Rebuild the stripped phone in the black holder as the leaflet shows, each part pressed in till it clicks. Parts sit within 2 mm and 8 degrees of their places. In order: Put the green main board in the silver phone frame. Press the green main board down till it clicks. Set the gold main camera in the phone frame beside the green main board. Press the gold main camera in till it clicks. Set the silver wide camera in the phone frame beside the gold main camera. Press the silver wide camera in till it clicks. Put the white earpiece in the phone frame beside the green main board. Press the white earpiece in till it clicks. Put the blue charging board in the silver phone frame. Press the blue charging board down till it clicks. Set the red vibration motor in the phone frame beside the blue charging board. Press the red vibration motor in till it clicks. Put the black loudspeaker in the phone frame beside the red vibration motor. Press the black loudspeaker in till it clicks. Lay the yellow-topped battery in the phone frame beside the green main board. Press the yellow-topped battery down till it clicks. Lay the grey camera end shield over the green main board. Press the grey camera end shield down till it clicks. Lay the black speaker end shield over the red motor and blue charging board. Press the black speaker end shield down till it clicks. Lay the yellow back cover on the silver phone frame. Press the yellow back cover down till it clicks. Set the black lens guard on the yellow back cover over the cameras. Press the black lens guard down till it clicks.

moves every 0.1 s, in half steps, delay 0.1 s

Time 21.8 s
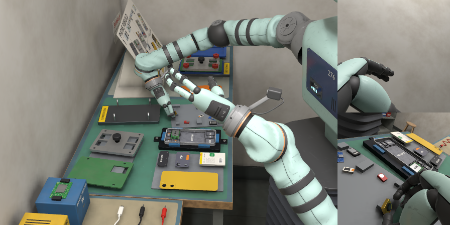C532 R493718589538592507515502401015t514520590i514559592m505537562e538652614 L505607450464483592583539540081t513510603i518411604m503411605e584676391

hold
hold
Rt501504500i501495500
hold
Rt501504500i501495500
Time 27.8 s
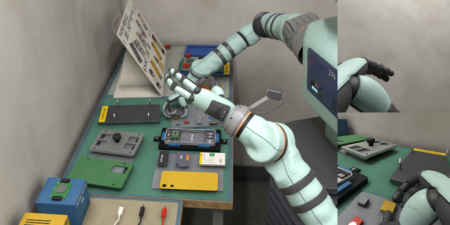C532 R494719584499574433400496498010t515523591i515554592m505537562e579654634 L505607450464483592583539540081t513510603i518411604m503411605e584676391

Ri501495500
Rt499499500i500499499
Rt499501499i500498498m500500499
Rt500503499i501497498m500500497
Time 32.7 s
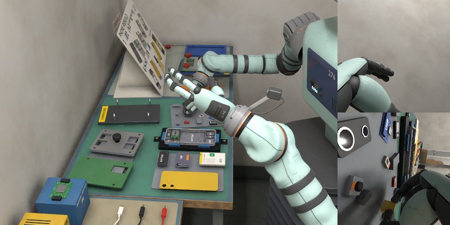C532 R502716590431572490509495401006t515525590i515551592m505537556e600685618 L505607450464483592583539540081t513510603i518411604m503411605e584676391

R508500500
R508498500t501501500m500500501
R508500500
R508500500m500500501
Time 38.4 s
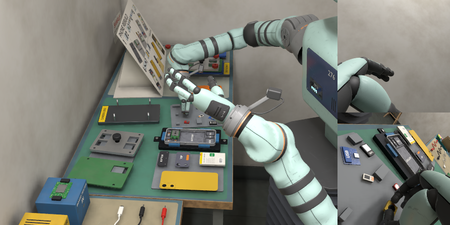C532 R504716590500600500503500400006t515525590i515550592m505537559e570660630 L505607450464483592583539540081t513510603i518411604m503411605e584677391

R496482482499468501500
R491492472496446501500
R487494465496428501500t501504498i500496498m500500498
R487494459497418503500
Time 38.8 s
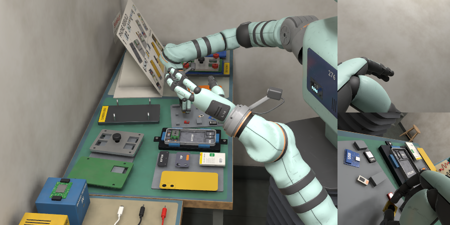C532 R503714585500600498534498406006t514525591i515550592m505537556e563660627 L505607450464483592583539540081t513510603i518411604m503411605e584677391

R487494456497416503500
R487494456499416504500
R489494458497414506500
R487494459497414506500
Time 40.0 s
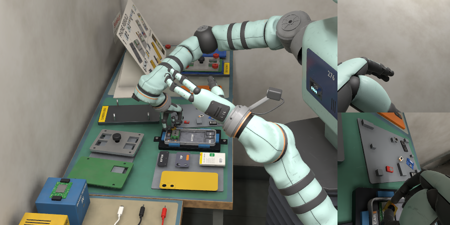C532 R492712557499599489573508568006t515525591i515550592m505537555e524650597 L505607449464482592583539540081t513510603i518411604m503411605e584677391

R489496460497420511500e490504479
R490496465496426510500
R494498475499446507500
R496496484500466506500
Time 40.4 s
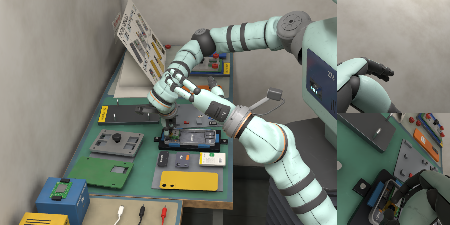C532 R490712549499599487523513596006t515525591i515550592m505537555e522651593 L505608449464482592583539540081t513510603i518411604m503411605e584677391

R499496493499484504500
R501496499499496501500
hold
hold
R501502501501500507500
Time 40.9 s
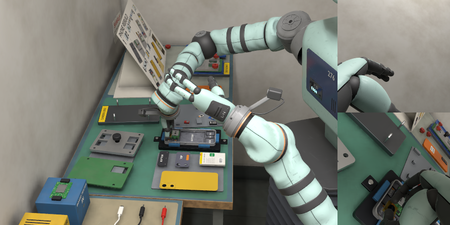C532 R489712547499599486512514598006t515525591i515550592m505537555e522653592 L505608449464483592583539540081t513510603i518411604m503411605e584677391

R501508501503500517500
R503510500503500520500
R504510501503498517500
R504510501
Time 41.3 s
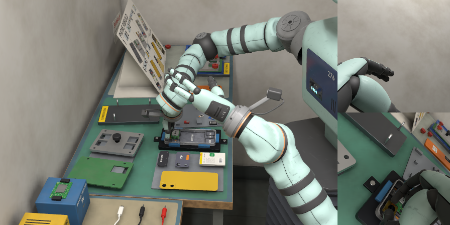C532 R489714547489599488511513599006t515525591i515550592m505537555e523655593 L505608449464483592583539540081t513510603i518411604m503411605e584677391

R503508500501500504500
R501504501
R501500501
hold
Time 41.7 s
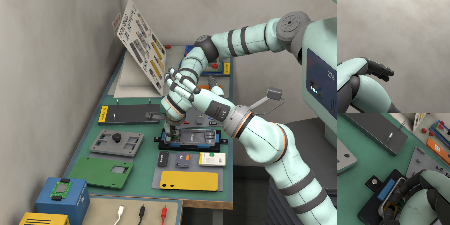C532 R489716547484598489510512599006t515525590i515550592m505537555e524657593 L505608449464483592583539540081t513510603i518411604m503411605e584677391

hold
Rt500502499i501498499
Rt499500500i500499500
Rt500499500i500501500
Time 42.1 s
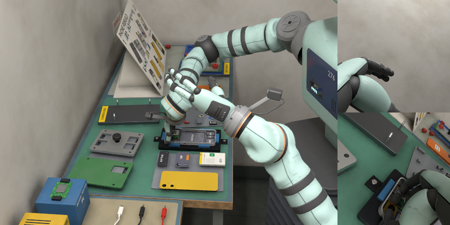C532 R489716547485598489510512599006t515525590i515551592m505537555e524657593 L505608449464483592583539540081t513510603i518411604m503411605e584677391

Rt500498500i500502500
Rt500497500i500503500
hold
Rt500497501
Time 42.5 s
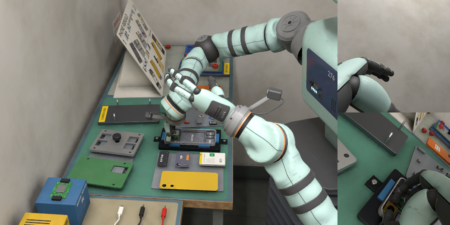C532 R489716547485598489510512599009t515523590i515553592m505537555e524657593 L505608449464483592583539540081t513510603i518411604m503411605e584677391

hold
R501492499
R503484500
R506478500t500501500i500502500m500500502
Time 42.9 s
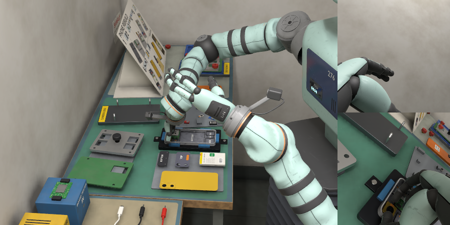C532 R489715547485598489510512599011t515521591i515554592m505537555e524657593 L505608449464483592583539540081t513510603i518411604m503411605e584677391

R508476500t500502500m500500505
R508482500m500500505
R506490500m500500505
hold
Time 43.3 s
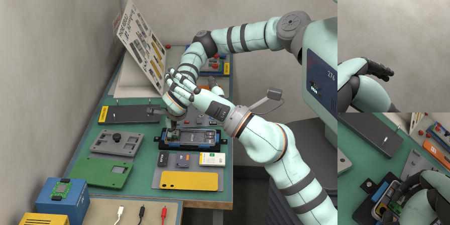C532 R490712547484598489510512599011t515523591i515555592m505536559e523653594 L505607449464482592583539540081t513510603i518411604m503411605e584677391

Rm500500502
R501498501
R501498501503500497500t500505500i500495500
R500500500504500493500
R500502497506500492500i500495500
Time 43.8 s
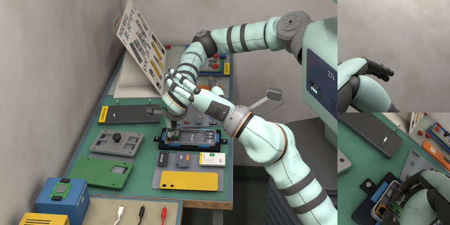C532 R490712547485598490510511599009t515524591i515554592m505536562e523652594 L505608449464483592583539540081t513510603i518411604m503411605e584677391

R500504500506500492500i501495500e489488480
R500502500507500490500t500501500i501495500
R500502500507498490500t500501500i501494500
R499504499507498490500t500503500i500495500
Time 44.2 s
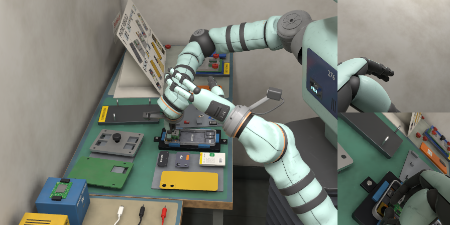C532 R490713547493600495510506599002t515528591i516548592m505536562e520650590 L505607449464483592583539540081t513510603i518411604m503411605e584676391

R499504499507500490500t500504500i500496499
R500506500506500492500t500504500
R503510500t500505499
R504514501t500505500e499506493
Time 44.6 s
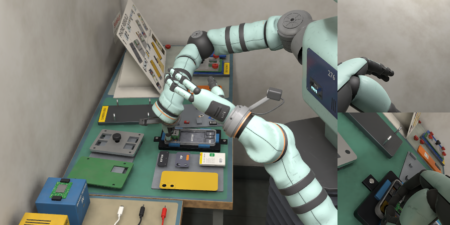C532 R489715547500600500510500600000t515531591i516543592m505536562e519650586 L505608449464483592583539540081t513510603i518411604m503411605e584677391

R501516501t500500499e497504492
R501520501t501510494i502490494m500500499
R503526503t503519487i504482486m500500497
R501526501t505525481i506477480
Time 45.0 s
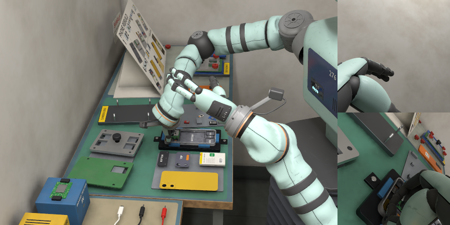C532 R489716547500600500510500600000t515534589i516543589m505536562e518650585 L506607449464482592583539540081t513510603i518411604m503411605e584677391

R501526501t505524482i506477481m500500497
R501520501m500500497
R501510501
R503496503m500500497
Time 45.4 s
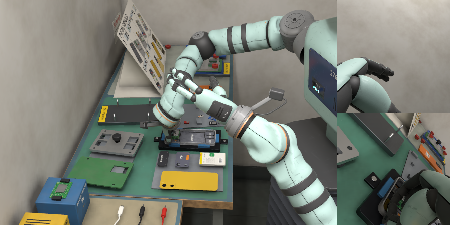C532 R489716547500600500510500600000t515534588i516542589m505537557e518650585 L505608449464482592583539540081t513510603i518411604m503411605e584677391

R504484501t505524481
R506474500t505525479i506478478m500500498
R511468500t504522483i505481483m500500498
R511474500t504520485i505483485m500501499
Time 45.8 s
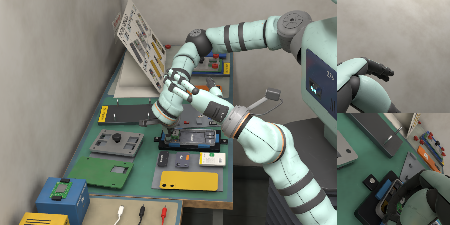C532 R489714547501600500510500600000t515534590i516541591m506537555e518647586 L504608449464483592583539540081t513510603i518411604m503411605e584677391

Rt504520486i504483486
hold
Rt503519486i504484486m500500501
Rt503518487i504485487
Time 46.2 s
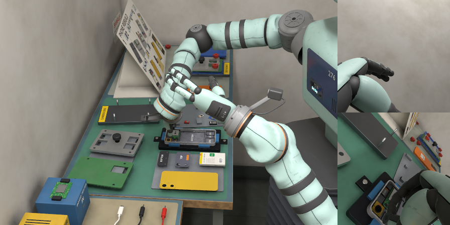C532 R491711547500600500510500600000t515535591i516541591m506537554e517644586 L505607449464482592583539540081t513510603i518411604m503411605e584677391

Rt503517487m500500499
Rt503516488i504486488
R506496506500506500500t502512491i503491491m500500499
R509496514500516500500t501500496i501503497m500499504
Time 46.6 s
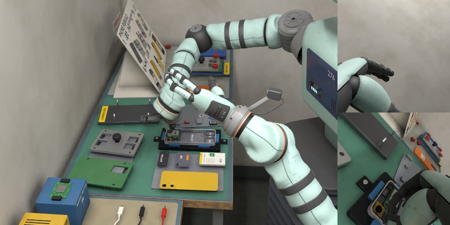C532 R491711547500600500510500600000t515535591i516541591m506537554e517644586 L505607449464483592583539540081t513510603i518411604m503411605e584677391

R514498528500536500500t500488499i499514500m500498505
R523498542500554500500t499485501i498516502m500500507
R527498552500566500500t499488502m500500505
R530498558500574500500i499505501m500501504
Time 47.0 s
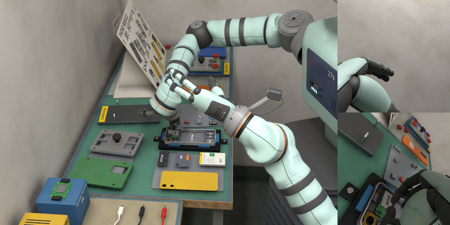C532 R494711553500600500535500594006t514526589i516553591m506536559e518641590 L505608449464482592583539540081t513510603i518411604m503411605e584677391

R533498561500578500500
R533498561500580500500t500500501
R533496561499580499500t500501500i500499500
R531496559500578497500
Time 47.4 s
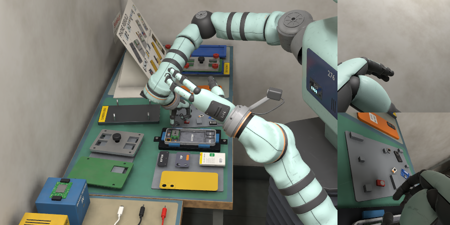C532 R500711566499600500581501558014t514521590i515558592m506537562e524637601 L505607449464483592583539540081t513510603i518411604m503411605e584677391

R531498559501578499500
R531498559500578500500t501501500i500499500
R533498561500576500500
R531498559500576500500t500501500
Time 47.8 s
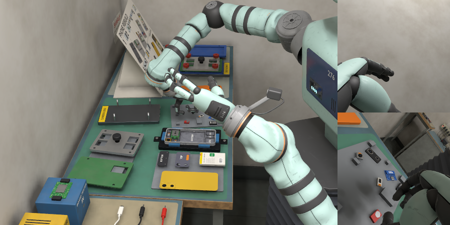C532 R507711579500600500600500502013t514522590i515557592m506537562e534634614 L505608449464483592583539540081t513510603i518411604m503411605e584677391

R530496555500572500500
R527496549500566500500
R526502545500548500500
R524506544500528500500
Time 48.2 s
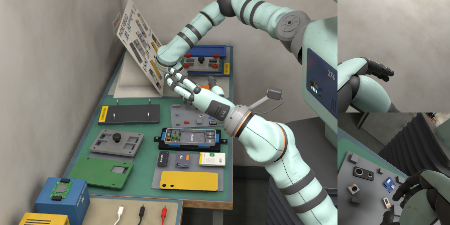C532 R513711591500600500586500449012t514522590i515556592m506537562e547628625 L505607450464483592583539540081t513510603i518411604m503411605e584677391

R520508537500514500500
R517510531
R513506518
hold
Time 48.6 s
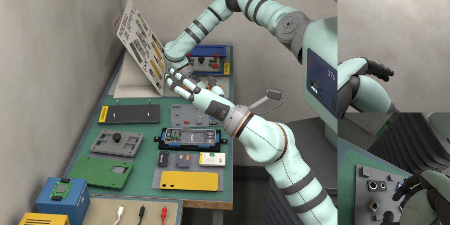C532 R517713600500600500578500437012t514523590i515556592m506537562e553626628 L505607450464483592583539540081t513510603i518411604m503411605e584677391

hold
hold
hold
R506504503
R508512506499498499500
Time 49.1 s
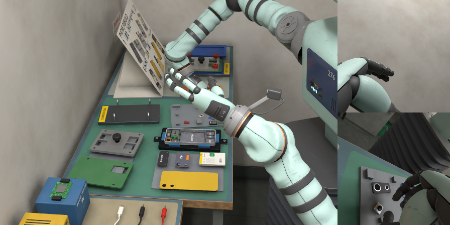C532 R518714600500600500578500437012t514523590i515556592m506537562e553626628 L505607450464483592583539540081t513510603i518411604m503411605e584677391

R508516506
R507518504
R504516501
R504512499
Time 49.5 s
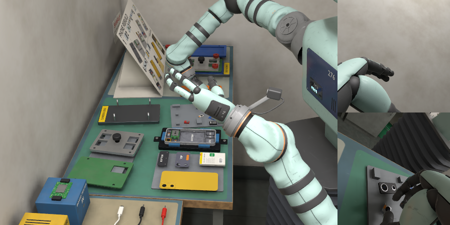C532 R519718602501600499578499438012t514523590i515556592m506537562e553628628 L505607450464483592583539540081t513510603i518411604m503411605e584677391

hold
hold
hold
Rt500504500i500495500
hold
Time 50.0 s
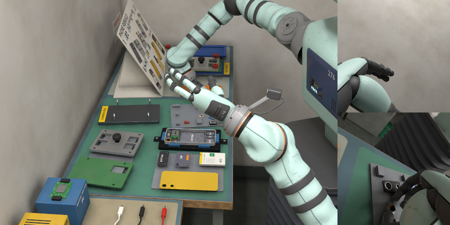C532 R519720602501600500578499438011t514523590i515556592m506537562e552629628 L505607450464483592583539540081t513510603i518411604m503411605e584677391

Ri501495500
Rt501502500i501495500
Rt501502500i501495500
Rt500501500i500499500
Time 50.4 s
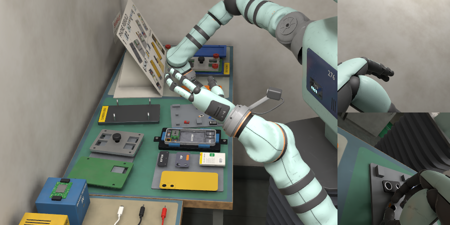C532 R519720602500600500578499438005t514526590i515550592m506537562e552629628 L505607450464483592583539540081t513510603i518411604m503411605e584677391

Rt500500499i500498498m500500499
Rt500502498i500497497m500500497
R500492500
R501482499t501504499i501496499m500500497
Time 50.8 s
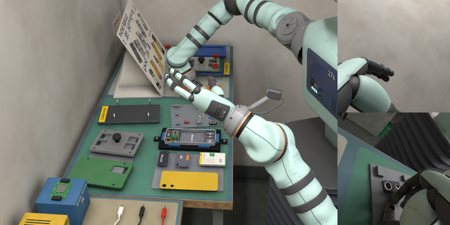C532 R519719602500600500578499438004t514526590i515549591m506537561e552629628 L505608450464483592583539540081t513510603i518411604m503411605e584677391

R503474497m500500497
R500470494t500504499
R494474480500494500500m500500497
R484484459500488500500
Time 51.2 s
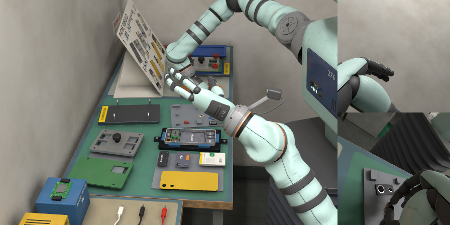C532 R519714600500600500580499439004t515526591i516548592m506537557e553627628 L505607450464483592583539540081t513510603i518411604m503411605e584677391

R474494438500482500500
R469496424500478500500m500500498e450526470
R469494418500478500500e442524462
R467494417500478500500
